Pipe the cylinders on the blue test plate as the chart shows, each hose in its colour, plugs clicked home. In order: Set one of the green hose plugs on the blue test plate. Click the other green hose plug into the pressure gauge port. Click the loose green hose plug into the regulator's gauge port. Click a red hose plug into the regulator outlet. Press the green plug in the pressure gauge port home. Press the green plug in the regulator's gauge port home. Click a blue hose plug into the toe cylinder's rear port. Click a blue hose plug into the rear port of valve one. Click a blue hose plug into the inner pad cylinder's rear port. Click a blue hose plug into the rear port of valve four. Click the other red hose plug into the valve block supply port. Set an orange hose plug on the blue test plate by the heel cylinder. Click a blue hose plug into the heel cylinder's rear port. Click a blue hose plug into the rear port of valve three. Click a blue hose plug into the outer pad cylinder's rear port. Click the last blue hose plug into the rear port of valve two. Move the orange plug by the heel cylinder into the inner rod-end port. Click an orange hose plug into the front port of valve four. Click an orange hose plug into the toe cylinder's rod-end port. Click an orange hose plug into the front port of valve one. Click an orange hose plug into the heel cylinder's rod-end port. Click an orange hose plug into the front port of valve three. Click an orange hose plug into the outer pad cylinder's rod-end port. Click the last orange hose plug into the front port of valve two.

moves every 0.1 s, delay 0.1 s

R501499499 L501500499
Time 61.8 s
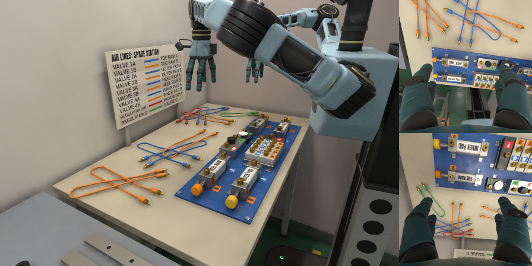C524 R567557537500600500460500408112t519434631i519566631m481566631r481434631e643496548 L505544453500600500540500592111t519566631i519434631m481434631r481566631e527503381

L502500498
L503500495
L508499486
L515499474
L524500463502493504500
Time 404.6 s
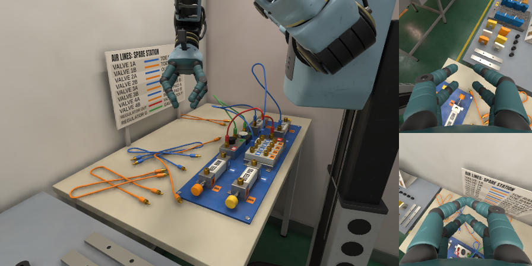C524 R490484486426567505507501600000t519497630i519506631m481505631r481495631e575481534 L494540387495577436400500508025t519521631i519479631m481479631r481521631e507464353

Rt499507495i500486491m500484490r500516490
Rt499500499i500496497m500494496r500506496
R503499501500500500500t500499500i500499499m500497498r500503498
Rt500499500i500499499m500497498r500503498
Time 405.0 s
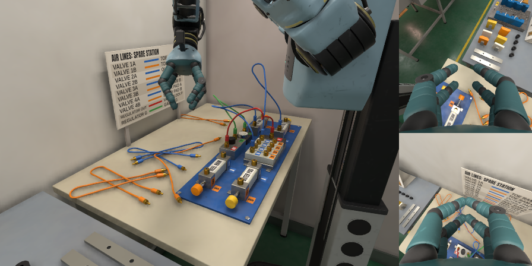C524 R489484485426567506508500600000t518495630i519507630m481506631r481494631e575481534 L493540386495577436400500508025t519521631i519479631m481479631r481521631e507464353

Rr500503498
hold
R500500498
R501499498
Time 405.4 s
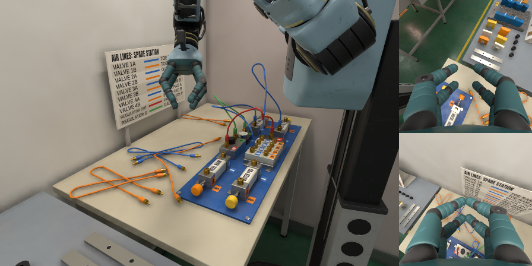C524 R490484486426567506508500600000t519493630i519507630m481506631r481494630e576481534 L493540386495577436400500508025t519521631i519479631m481479631r481521631e507464353

Rt500501500m500497498
R502499499i500497499
B501500502
Rt500514492i500479487m500478486r500522486 B504498512
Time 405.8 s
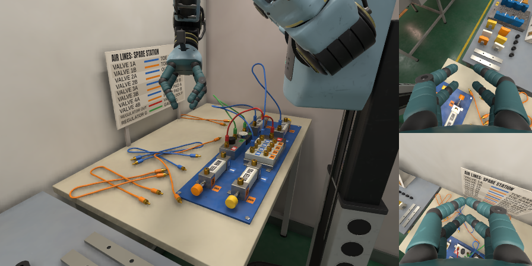C524 R490484486426567506508500600000t519493630i519507630m481507630r481494630e576481534 L493540386495577436400500508025t519521631i519479631m481479631r481521631e507464353

Rt500509496i500487494m500487493r500513493 B510495528
Rt500501500i500498500m500497499r500502499 B516493545
Rt500499500i500499500m500499499r500501499 B521491557
Ri500499499r500501499 B522491560
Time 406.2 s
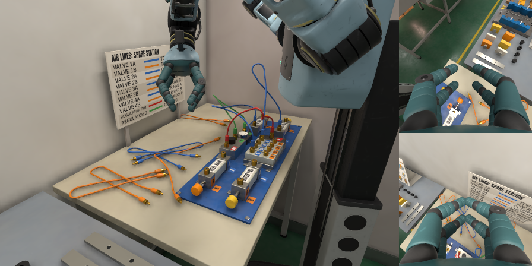C524 R480484478426567499498500600000t519494630i519507630m481506630r481494630e563481535 L493540380501577436400500498025t519521631i519479631m481479631r481521631e508464350

B520491556
B516493545
Rt500502500 B510496528
Rt500499501i500501501m500503501r500496501
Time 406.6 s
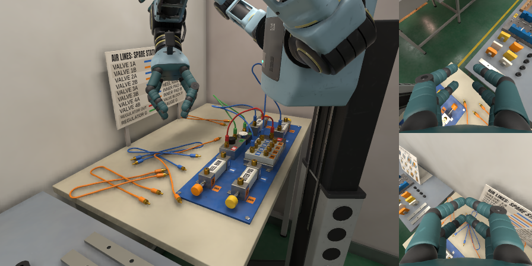C524 R462485466427567488483500599000t519493630i519507629m481507630r481493630e536481534 L490541370511577437401500483025t519521631i519479631m481479631r481521631e512464342

hold
Rt500500501i500501502
Rt500501501i500499501m500501501
Rt500502501i500498501m500500501r500500501
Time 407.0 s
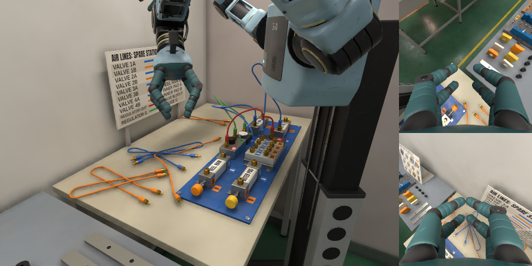C524 R463484465427567487482500598000t519492631i519508631m481509631r481490630e533481534 L492540370511577437402500482025t519521631i519479631m481479631r481521631e512464341

Rt500501499i500496498m500499499r500501499
Rt500515491i500477486m500478487r500521488
Rt500526481i500462469m500463470r500537471
Rt500524483i500465472m500467474r500533475
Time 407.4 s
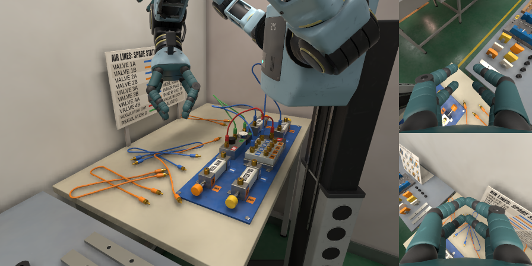C524 R462484465427567487482500598000t519495630i519505630m481505629r481494628e533481533 L491540370511577437402500482025t519521631i519479631m481479631r481521631e512464341

Rt500517489i500473481m500477484r500524484
Rt500510494i500481488m500485491r500515491
Rt500497502i500502501m500505503r500495503
Rt500496502i500503502m500505503r500494503
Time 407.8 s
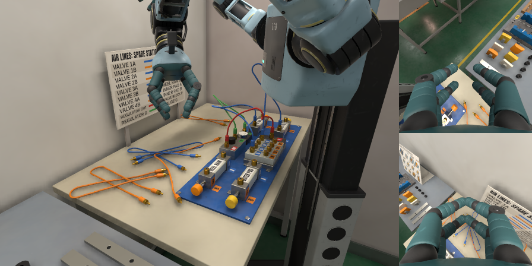C524 R462484465427567487482500598000t519495629i519505630m481505628r481494628e533481533 L491540370511577437402500482025t519521631i519479631m481479631r481521631e512464341

R503501499t500482502i500518502m500519503r500482503
R508506500500500498500t500482500i500518500r500483501
R514515501501501495500t500486500i500515500r500487500
R523528503502502489500t500495500i500507500m500506500r500495500
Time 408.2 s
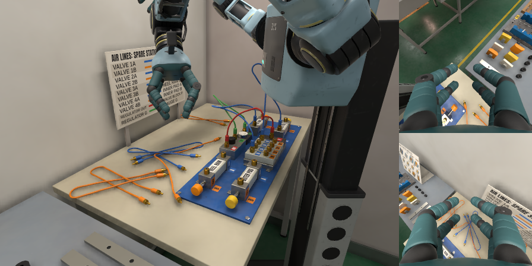C524 R463485465428568487482500598025t519478631i519520632m481520632r481479631e533481534 L491540370511577437402500482025t519521631i519479631m481479631r481521631e512464341

R532540505503503484500i500502500m500501500
R540551507503505478500t500501500i500499500r500501500
R545557507504506473500t500502500
R546560507504506469500m500499500
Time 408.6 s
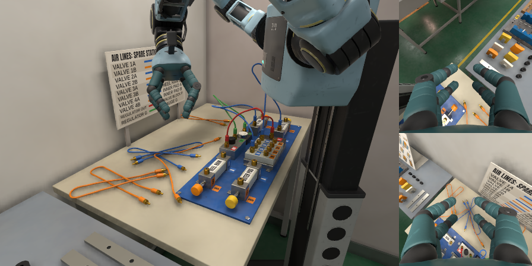C524 R474499467441580492486500599031t519476631i519523631m481523632r481477631e535484536 L491540370511577437402500482025t519521631i519479631m481479631r481521631e512464341

R544560506504506466500r500501500e496508501
R540562506503506465500r500501500e494509499
R534563505503507464500i500499500m500499500
R527566504502507463500t500501500r500501500
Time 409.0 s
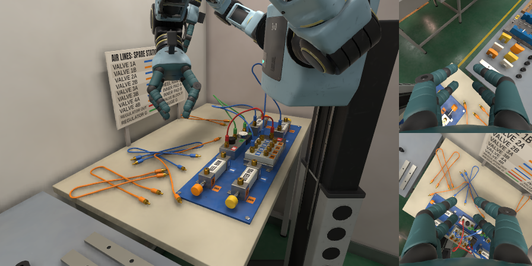C524 R488520469473596498493500600029t519478631i519523631m481522632r481478631e535487537 L491540370511577437402500482025t519521631i519479631m481479631r481521631e512464341

R519567503501507463500i500499500r500501500
R511569501500507463500
R505571500500507464500e471522486
R501573500499507465500
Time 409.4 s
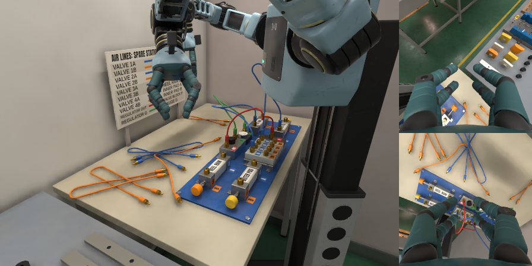C524 R495543470515599499501501600027t519479631i519522631m481522631r481478631e529493535 L491540370511577437402500482025t519521631i519479631m481479631r481521631e512464341

R499575500499507466500
R498577500498506467500
R497579500497506469500
R497582500497506471500
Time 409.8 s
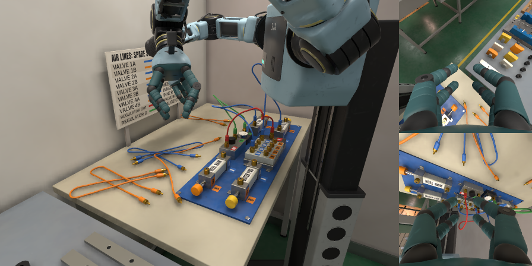C524 R495567471554584496509500600027t519479631i519522631m481522631r481479631e518503529 L491540370511577437402500482025t519521631i519479631m481479631r481521631e512464341

R497581500497506475500e473549461
R499577500497505480500e479548460
R500566500498503487500
R501550500
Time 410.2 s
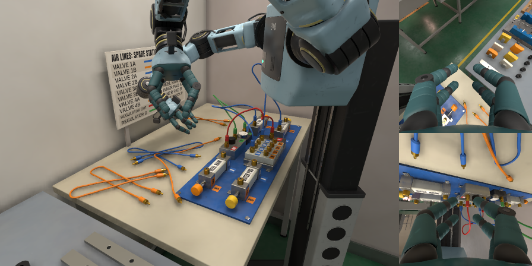C524 R494593471576564489515500599027t519479631i519522631m481522631r481479631e509519517 L491540370511577437402500482025t519521631i519479631m481479631r481521631e512464341

R501532500
R501516500500500501500
hold
R500501499
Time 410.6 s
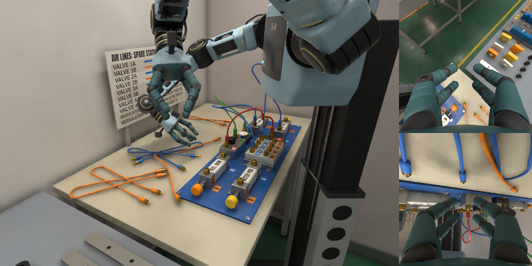C524 R494604471578561488516500599027t519479631i519522631m481522631r481479631e507527510 L491540370511577437402500482025t519521631i519479631m481479631r481521631e512464341

R500500499
hold
Rt500503500i500497500m500497500r500503500
R502502499t500505498i500492497m500491497r500507498
R503505499t500502500i500497500m500497500r500502500
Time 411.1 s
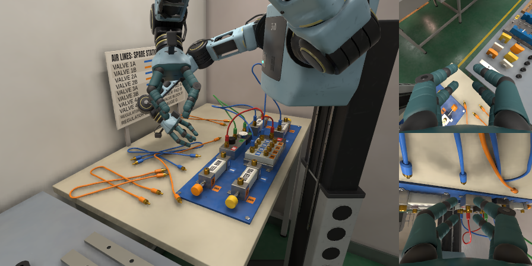C524 R494604471578562488516500599026t519479631i519521631m481521631r481479631e507528509 L491540370511577437402500482025t519521631i519479631m481479631r481521631e512464341

R504511497t500506498i500490497m500490497r500509497
R506517496500499500500t500499501i500502501m500502501r500499501
R507523496
R507527496
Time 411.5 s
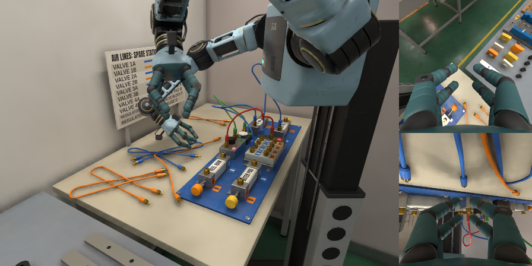C524 R495607470578561488516500599014t519484630i519514630m481514630r481485629e507529508 L491540370511577437402500482025t519521631i519479631m481479631r481521631e512464341

R505525497500499500500
R503520498
R502514499
R502509499
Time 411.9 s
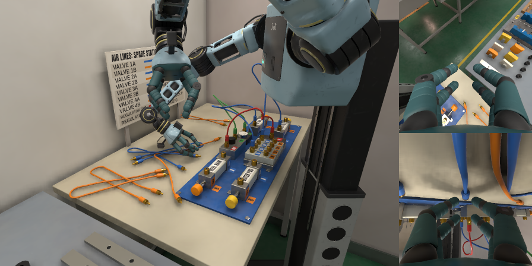C524 R496616469578561489514500599021t519482631i519518631m481518631r481482631e507535504 L491540370511577437402500482025t519521631i519479631m481479631r481521631e512464341

R501504500500500501500
R501501500
hold
hold
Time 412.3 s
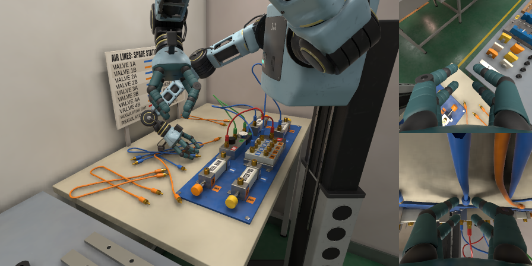C524 R496618469578561489514500599021t519482631i519518631m481518631r481482631e507536502 L491540370511577437402500482025t519521631i519479631m481479631r481521631e512464341

R501502500t500503500i500497500m500496500r500503500
R501503500t500505500i500495500m500495500r500505500
R501504500m500495500
Rt500505500i500495500m500495500r500505500
Rt500505500i500495500m500495500r500505500
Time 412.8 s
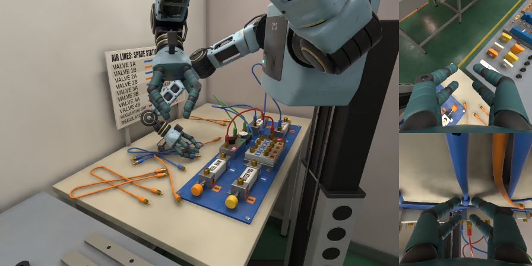C524 R496618469578561489514500599016t518485631i519518631m481514631r481486631e507536502 L491540370511577437402500482025t519521631i519479631m481479631r481521631e512464341

Rt500505500i500494500m500495500r500505500
Rt500505500i500499500m500495500r500505500
Rt501500500m500495500r500505500
Rm500495500r500505500
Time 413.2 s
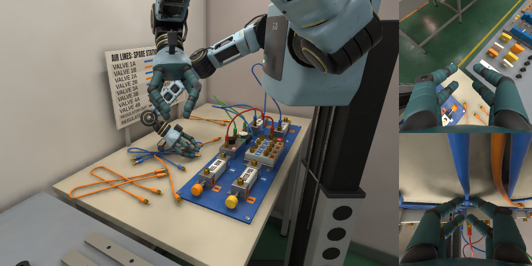C524 R496618469578561489514499599012t518489632i519517632m481509631r481491631e507536502 L491540369511577437402500482025t519521631i519479631m481479631r481521631e512464342

R502503500t501513494i500479492m500483491r500517491
R502501500t500525486i500462478m500467476r500532476
R501496500t500533477i500452462m500459460r500541460
R500483500t500530479i500452462m500460461r500540462
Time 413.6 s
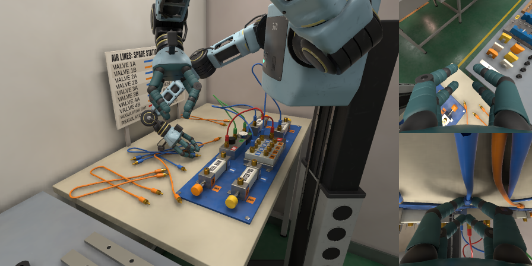C524 R496618469578561489514499599009t519492630i519517631m481505631r481495630e507536502 L491540370511577437402500482025t519521631i519479631m481479631r481521631e512464342

R497465500
R489442502t500524485i500457470m500465470r500535471
R481424504t500523486i500458472m500466472r500534473e495460519
R473414505t500526483i500455467m500463467r500537468e493457512
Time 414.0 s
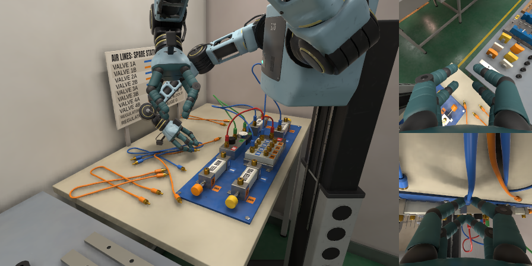C524 R495609469578562489514500599007t518493629i519516631m481505630r481496630e506531507 L491540370511577437402500482025t519521631i519479631m481479631r481521631e512464341

R469411506500500500500t501528480i500452462m500460462r500539463
R468411506501500506500
R470413507502500514500
R473414506503500522500
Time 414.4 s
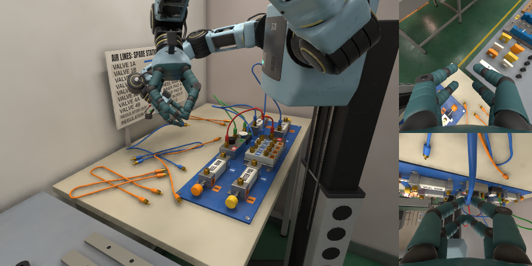C524 R485581471576564489515500599007t519493629i519516631m481505630r481496630e505516512 L491540370511577437402500482025t519521631i519479631m481479631r481521631e512464341

R476415506504500527500
R479417505505500531500e518452519
R483418504505500533500e521453517
R488420502506500535500
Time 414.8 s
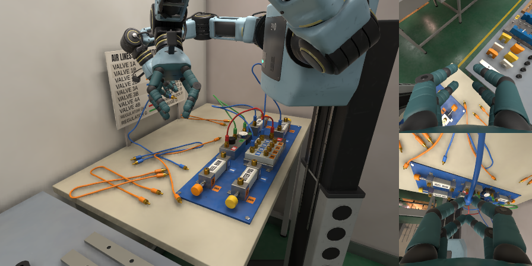C524 R475554474555583492515500599007t519494629i519516631m481505630r481496630e510500520 L491540370511577437402500482025t519521631i519479631m481479631r481521631e512464341

R492421501506500536500
R497422500506500537500
R500422500506500538500t499525484i500455466m500463467r500537468
R502422500506500538500t499528481i500452461m500460462r500539463
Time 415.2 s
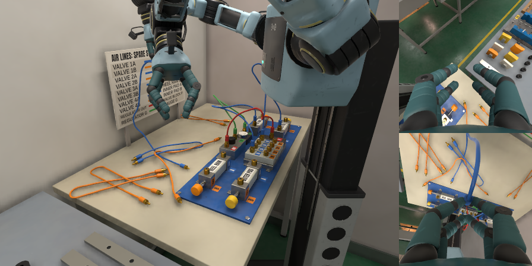C524 R471528474516599498515500599007t519494629i519516631m481505630r481496630e519487525 L491540370511577437402500482025t519521631i519479631m481479631r481521631e512464341

R503423501505501538500e527474508
R504424506505501537500
R505429515505500536500
R509444532506500533500
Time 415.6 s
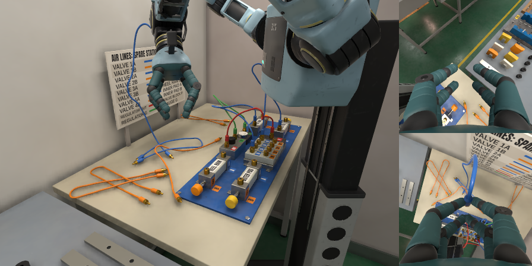C524 R470502475473596504515500599007t518494629i519516631m481505630r481496630e528479529 L491540370511577437402500482025t519521631i519479631m481479631r481521631e512464341

R513463548505500530500
R515485555504501525500
R515500554504501521500
R513509546503501516500
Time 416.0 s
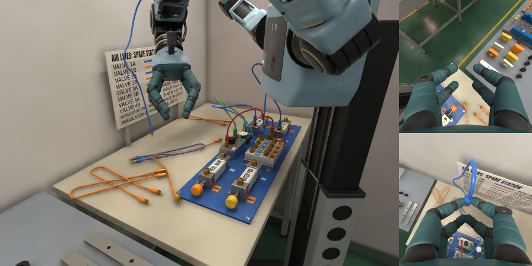C524 R472487489441580508515501599007t518494629i519516631m481505630r481496630e541483538 L491540369511577437402500482025t519521631i519479631m481479631r481521631e512464341

R511511537503500512500
R509509527502500508500t501523486i500457468m500465470r500535471
R507506519502500506500t501518491i500463476m500471478r500529479
R505504512t501512495i500470484m500478486r500522486
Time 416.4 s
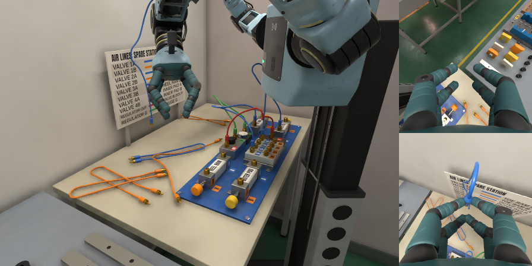C524 R476490503429569511515501599007t518493629i519516631m481505630r481496630e554496545 L491540370511577437402500482025t519521631i519479631m481479631r481521631e512464341

R503502508t500512495i500472485m500479487r500520487
Rm500479487r500520488
R502500501
hold
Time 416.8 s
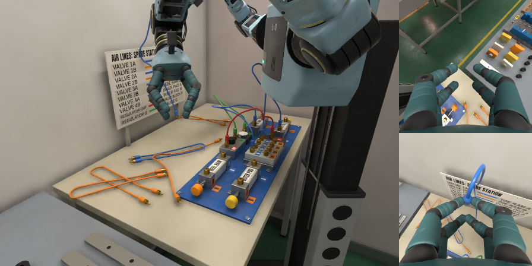C524 R476491507427567511515500599008t519492631i519516631m481505630r481495630e558499546 L491540370511577437402500482025t519521631i519479631m481479631r481521631e512464341

hold
hold
R501499498500500501500
Rt500514493i501473486
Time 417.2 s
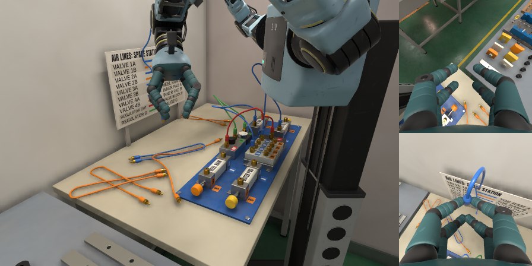C524 R477492507427567511515500599008t519491631i519516631m481505630r481495630e558500546 L491540370511577437402500482025t519521631i519479631m481479631r481521631e512464341

hold
hold
R502499499
hold
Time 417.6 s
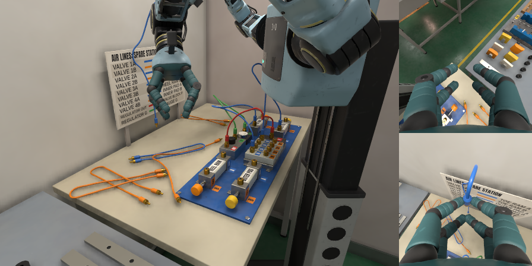C524 R476492507427567511515500599008t519491631i519516631m481505630r481495630e558500546 L491540370511577437402500482025t519521631i519479631m481479631r481521631e512464341

hold
B497500500
B488502500
B475504500
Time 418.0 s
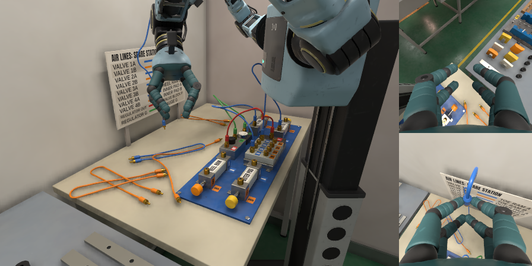C524 R477492507427567511515500599008t519491631i519516631m481505630r481495630e559500546 L491540370511577437402500482025t519521631i519479631m481479631r481521631e513464341

B461506500
B450507500
Ri501473486 B443508500
Ri501473486 B440508500
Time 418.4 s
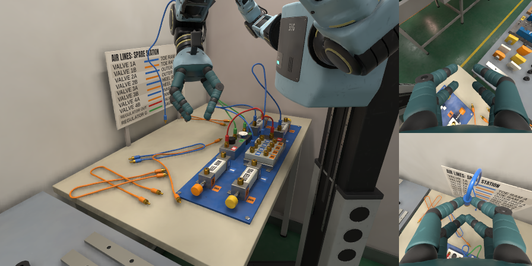C524 R491492504427567511516500599008t519491631i519516631m481505630r481495630e574500544 L506540367511577437402500482025t519521631i519479631m481479631r481521631e528464338

Ri501473486 B441508500
Ri501473486 B446508499
Ri501473486 B454507499
Ri501473486 B465505500
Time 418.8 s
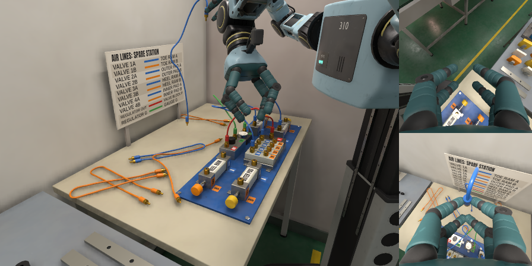C524 R518491500426567511516500599008t519491631i519516631m481505630r481495630e599500540 L532540364511577437402500482025t519521631i519479631m481479631r481521631e552464335

Ri502473486 B478503500
Ri502473486
Ri502473486
Ri502473486
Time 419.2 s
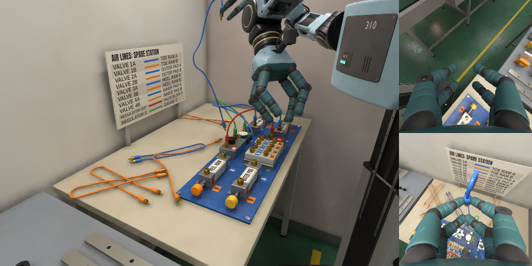C524 R529491498426566512516500599008t519491631i519516631m481505630r481495630e609500538 L543540362511577437402499483025t519521631i519479631m481479631r481521631e563464334

Ri502473486
Ri502473486
Ri502473486
R505498498i502473486
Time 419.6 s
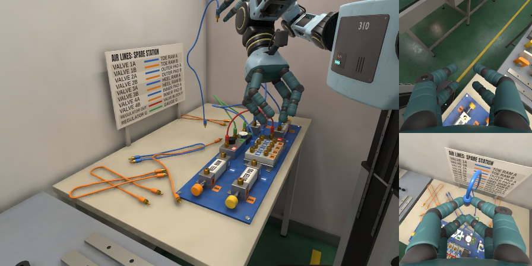C524 R526492499427567511516500599008t519491631i519516631m481505630r481495630e609500538 L541541362511577437402500482025t519521631i519479631m481479631r481521631e562464334

Ri502473486
Ri502473486
Ri502473486
Ri502473486
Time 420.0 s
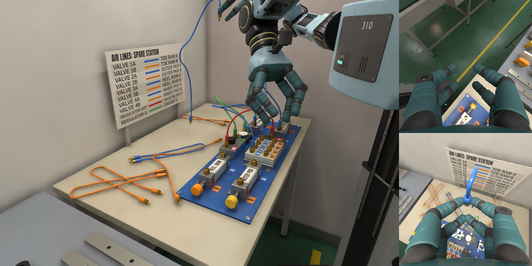C524 R527492499427567511516500599008t519491631i519516631m481505630r481495630e609500538 L541540362511577437402500483025t519521631i519479631m481479631r481521631e562464334

Ri502473486
Ri502473486
Ri502473486
Ri502473486
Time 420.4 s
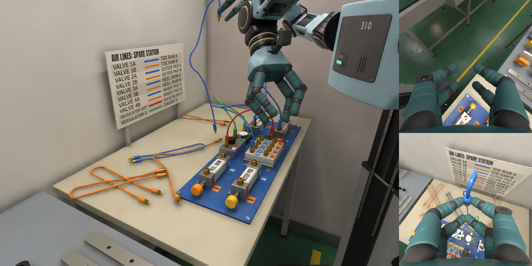C524 R527492499426567511516500599008t519491631i519516631m481505630r481495630e609500538 L542540362511577437402500482025t519521631i519479631m481479631r481521631e563464334

Ri502473486
Ri502473486
Ri502473486
Ri502473486
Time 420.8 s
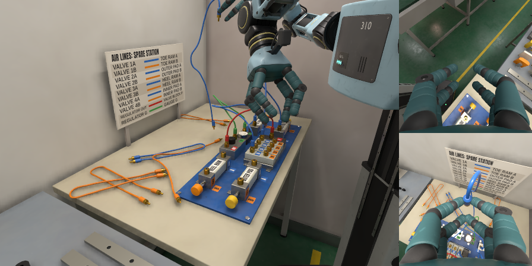C524 R527492499427567511516500599008t519491631i519516631m481505630r481495630e609500538 L541540362511577437402500483025t519521631i519479631m481479631r481521631e562464334

Ri502473486
R499499499i502473486
R493499500i502473486
R483499501i502473486
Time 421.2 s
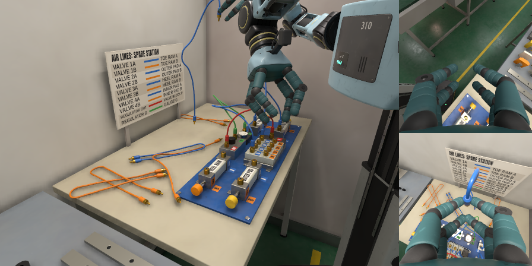C524 R527492499427567511516500599008t519491631i519516631m481505630r481495630e609500538 L541540362511577437402500482025t519521631i519479631m481479631r481521631e563464334

R466499503i503473487
R449499505t499515493i503473486r500521487
R433499508500502500500t499519490i502468482m500474482r500526483
R422499509500503499500t500522487i502464477m500469477r500530478
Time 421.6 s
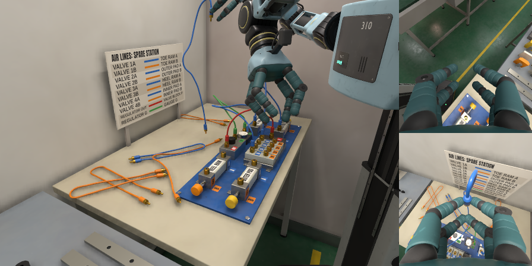C524 R517492500427567511516500599008t518491631i519515631m481505630r481495630e604497537 L542540362511577437402500483025t519521631i519479631m481479631r481521631e563464334

R417499510500504499500t500525485i502460473m500466473r500534474e450475478
R415500509500505500500t500527482i502457468m500463468r500537468e447476472
R415504509501506500500t500530480i502454463m500460463r500539464e446478466
R427513506501506500500t500530479i502454461m500460462r500540462
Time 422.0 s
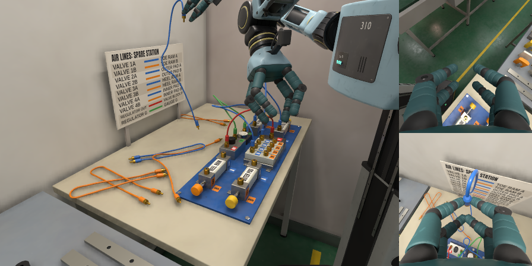C524 R490492504430570513519501598007t518492630i519515631m481505630r481495630e588489531 L541540362511577437402500483025t519521631i519479631m481479631r481521631e563464334

R459533498501506500500i502454462r500539463
R495550489501506500500i502454462
R526560478500506500500t501529480i502454462
R542562470499506499500t501527483i502457466m500463467r500537468
